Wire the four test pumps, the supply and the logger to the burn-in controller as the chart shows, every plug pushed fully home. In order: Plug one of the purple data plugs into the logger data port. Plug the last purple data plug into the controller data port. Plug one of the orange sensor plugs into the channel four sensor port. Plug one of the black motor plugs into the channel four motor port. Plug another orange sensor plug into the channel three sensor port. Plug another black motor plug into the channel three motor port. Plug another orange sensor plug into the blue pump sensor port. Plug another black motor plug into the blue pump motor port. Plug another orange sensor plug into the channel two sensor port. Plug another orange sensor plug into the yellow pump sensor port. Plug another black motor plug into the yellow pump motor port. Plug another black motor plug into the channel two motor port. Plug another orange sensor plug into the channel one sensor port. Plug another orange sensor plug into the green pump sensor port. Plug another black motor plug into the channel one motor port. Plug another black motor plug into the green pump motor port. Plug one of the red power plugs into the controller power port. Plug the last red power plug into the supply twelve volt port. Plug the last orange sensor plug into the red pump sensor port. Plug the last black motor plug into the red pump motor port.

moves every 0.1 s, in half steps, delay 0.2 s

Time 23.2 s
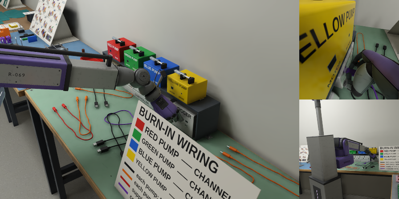C531 R520673498537584539555514417000t516535605i519560603m507532570r492529563l482530556e462622490

Rt499500499i500501500r500499500
R497498496t498499499r500500499
Ri500501500r500500499
Rt499499499i499500500r500501500
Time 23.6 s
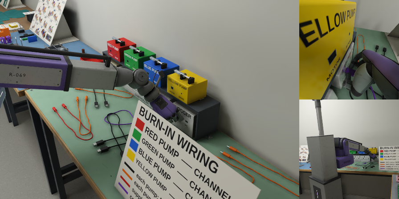C531 R520673497538585537557510418000t517534606i520561603m507532570r492528563l482530556e460623490

Rt499497500i499502500
Rt500494500i499506501m500501505r500500503l500500503
Rt501494499i499506501m500500507r499501506l500500509
Rt501498499i499503501m500502508l500500506
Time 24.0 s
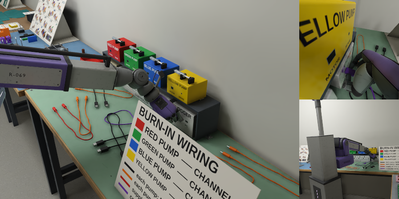C531 R519673497538585537557510418002t516531605i518563603m507532570r493529564l483531556e460623490

Rm499503509r499502509l500502507
Rm499503508l500501506
Rm500502507r500500505l500501506
Rm500501504r500501503
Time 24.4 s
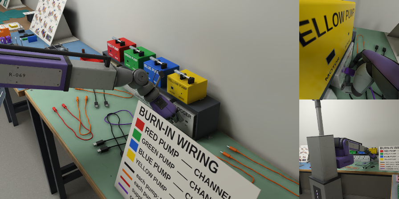C531 R519673497538585537557510418009t517527604i518568605m506535581r492530573l482531565e460623490

Rl500501502
Rm500501502l500501502
R494500495497500501500
R485502489495498502500
R477504483492498503500
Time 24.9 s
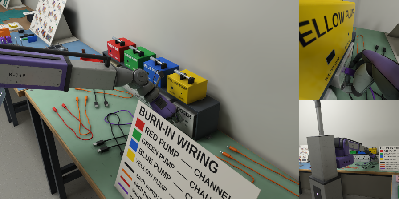C531 R519673497538585536557510418009t517528604i518568605m507536586r491531578l482532570e460623490

R476504480491498505500
R481504484494498504500
R491500491496498503500
hold
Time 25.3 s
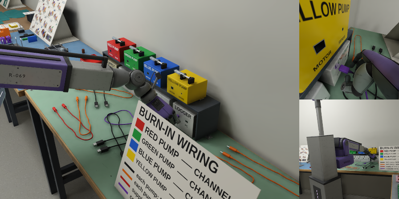C531 R515674494535588533558507419009t517528604i518568605m507536587r491532578l482532570e457623488

hold
Rt500503500i500497500
Rt500505500i500496500
Ri500496500
Ri501495500
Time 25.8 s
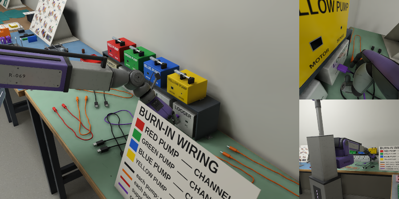C531 R515675493534588532558507419009t517528604i518567605m507536587r491532578l482532570e457623488

Ri501495499
Rt501502500i501495499
Rt500503500i500495499
Rt500503500i500495499
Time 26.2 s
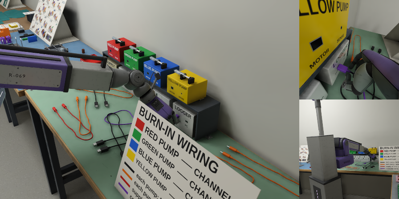C531 R515675493534588532558507419001t517533604i519561605m507536587r491532578l482532570e457623488

Rt500503500i501495499
Rt500504500i501496499
Rt501502498i501497498m500500499
Rt501509494i502491494m500498496r500499496l501499497
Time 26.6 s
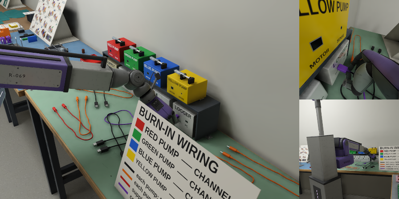C531 R515675493534588532558507419000t517536605i519555603m507536587r491532578l482532570e457623488

Rt502515490i503486489l502499496
Rt502516490i503486489m500498496r500499496
Rt502516490m500498496r500499496l502500496
Rm500498496r500499496l501499496
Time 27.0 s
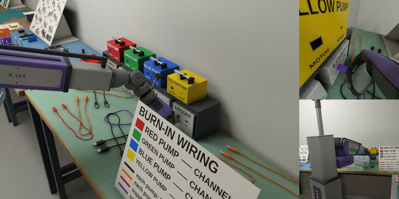C531 R515675493534588532558507419000t518538604i520553602m507535584r492531576l482531568e457623488

Ri503486489m500499496r500499496l501499496
Rt502516490m500499496r500499496l501499496
Rm500499496r500499496l501500497
R498500499m500499496r500499496l501500497
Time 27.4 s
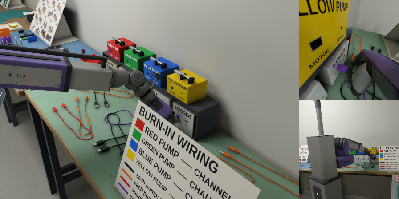C531 R515675493534588532558507419000t518538604i520553602m507533579r492530572l483530562e457623488

Rm500499496r500499496
hold
Rm500500497r500500497l500501499
R501498498502502501500
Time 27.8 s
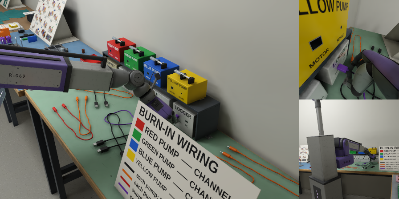C531 R515675493534588532558507419000t518538604i520553602m507532573r492528567l484530558e457623488

R503498499
R504498502502504501500m500501498r500500497
R504500502502504501500
R505500504
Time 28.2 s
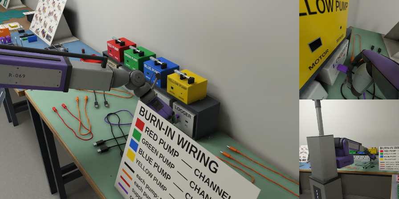C531 R515675493534588532557508418000t517538604i520553602m507532571r492528565l483531557e457623488

R505500503504502502500
R506500505504502502500
R506500505504502502500
R508500506502502501500
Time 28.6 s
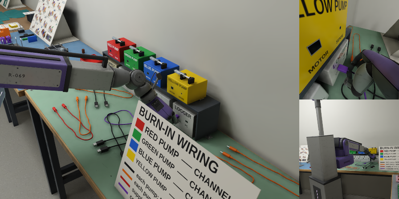C531 R515675493534588533555510417000t516539604i520553602m507533570r492528564l483531557e458623488

R510500507502502501500
hold
R509498509
R509500509499500502500
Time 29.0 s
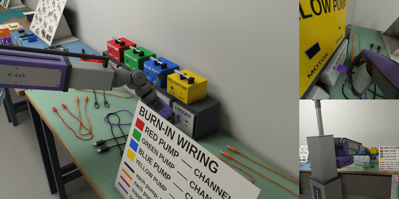C531 R515675494534588534553511416000t516539604i520553602m507533570r492528564l483531557e459623489

hold
hold
hold
R502500501496494498500
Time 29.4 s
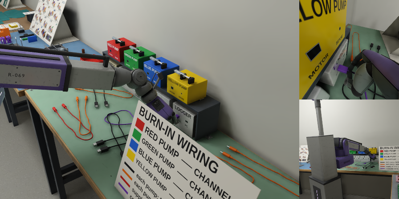C531 R515675494534588534553512416000t516539604i520553602m507533570r492528564l483531557e459622489

R497498496493490497500i503486490
R495500496t503510494i502492494m500500503r499501502l500500502
Rt501499498i499504500m500501510r499501506l500500505
Rt500491501i498513503m500501512r499503512l499501512
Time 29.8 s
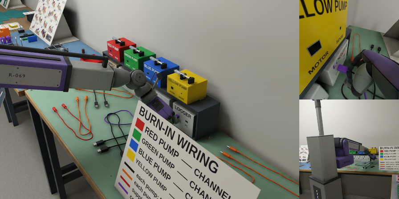C531 R515675493534588533556509418000t517538604i520553602m507533570r492528564l483531557e458622488

R498498499t500489502i498514503m499503512l500501508
Rt500491502r500502506
Rt500497500i499504501l500501502
Rm500501502r500500501l500501504
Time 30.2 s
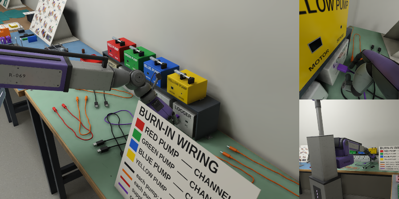C531 R515675494534588532557508418008t517528605i518567605m506535585r491531576l482532566e457623488

Rr500500501
Rt500500499i500499500
hold
Rl500500501
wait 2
R487482489501500498500
R472468484i500501500
R446464488498508499500
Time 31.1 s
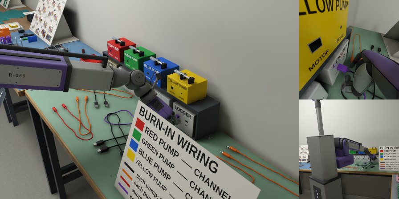C531 R515675493534588532557508418009t517528604i518567605m506536586r491532578l482532570e457623488

R424474501496516498500t500499500
R412494522495524497500
R408510540494528499500
R405516546494530499500
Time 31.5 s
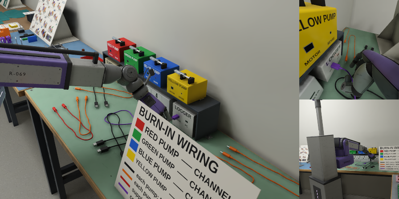C531 R506669492537588530553507415009t517528604i518568605m506536587r491532578l482532570e448618488

R402512542495530497500
R404506538495530497500
R414506536496528498500
R440516524497520501500
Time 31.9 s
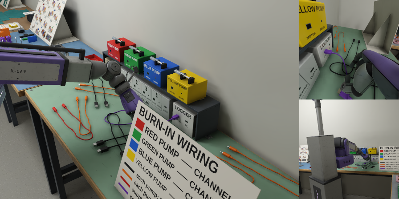C531 R487671499543588518535502406010t517527604i518568605m506536587r491532578l482532570e434620501

R467524513499510502500
R487520505499504502500
hold
hold
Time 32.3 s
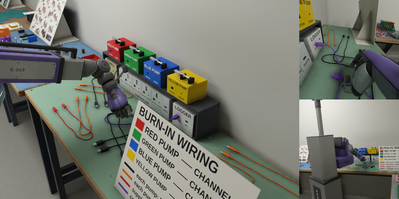C531 R475674504546588510522500402010t517527604i518568605m506536587r491532578l482532570e425623510

hold
R508520497500496500500
R512540497500492500500
R516556499500492500500
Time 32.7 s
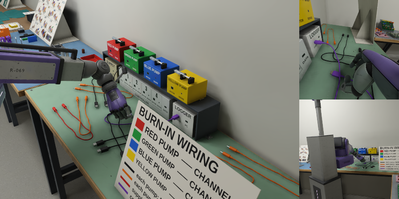C531 R474675505546588510521500402010t517527604i518568605m506536587r491532578l482532570e425624510

R515556501500494500500
R519540502
R524518505
R528506507
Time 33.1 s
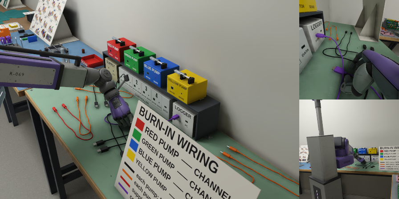C531 R477685505545588512526499403010t517527604i518568605m506536587r491532578l482532570e427633510

R528508507
R521508503t500501501i499500501
Rt500504501i500497501
hold
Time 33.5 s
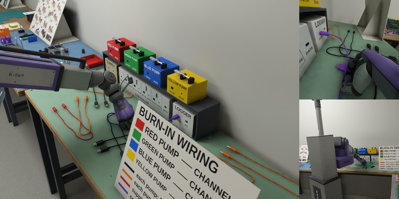C531 R481687506545588512526499403009t517528603i518567604m506536587r491532578l482532570e431635511

Rt500504501i500497501
Ri500496501
Rt500503501
Rt500503501i501496500
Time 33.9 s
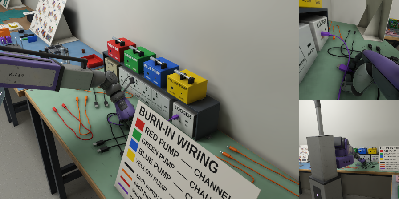C531 R483687506545588512526500403005t517530603i518564604m506536587r491532578l482532570e432635511

Rt500503501i501496500
Rt499503501i500496500
Rt499503501i500496499
Rt499503501i500496499
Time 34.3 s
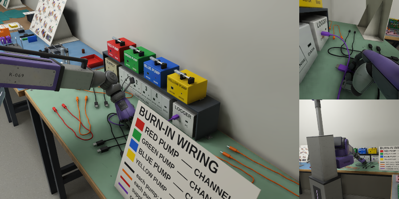C531 R483687507545588512526500403000t518533603i519560604m506536587r491532578l482532570e432635511

Rt499501501i500499500
R502506496500500500500t500504499i501495498m500500499r500499498l500500499
Rt500509497i502491495m500498496r500499496l501499497
Rt500512495i502488493l501499496
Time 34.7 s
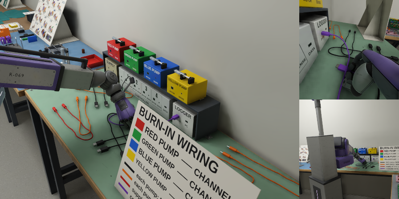C531 R483687507545588512526500403000t519535603i519557603m506536587r491532578l482532570e432635512

R501504498t500511496i502490494m500498496r500499496l502499496
Rt500511495m500498496r500499496l502500496
Rt500512495i502490493m500499496r500499496l501500496
Ri502490493m500499496r500499496l501499496
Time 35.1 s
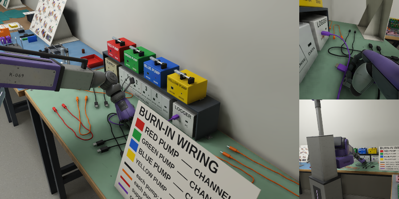C531 R483688507545588512526500404000t519538602i521554602m506534583r492531575l483531566e432635511

Rt500512494m500499496r500499496l500499496
Rm500499496r500499496
Rm501499496r500499496l500500498
Rm501499496r500499496l500501498
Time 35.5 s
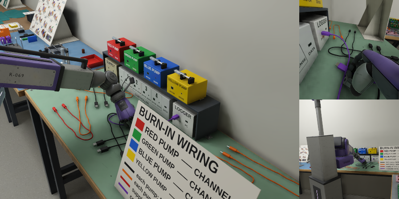C531 R483688507545588512526500404000t519539603i520553602m506533577r492529570l484530560e432635511

hold
Rm500500497r500500497
hold
hold
Rm500501499r500501498
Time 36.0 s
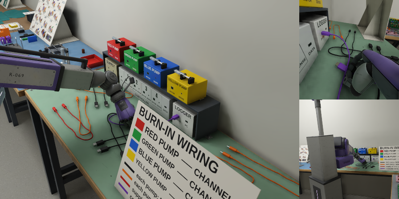C531 R483688507545588512526500404000t519539603i520553602m507532571r492528565l483531557e432635511

hold
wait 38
R500506496
R484506492
R467506491
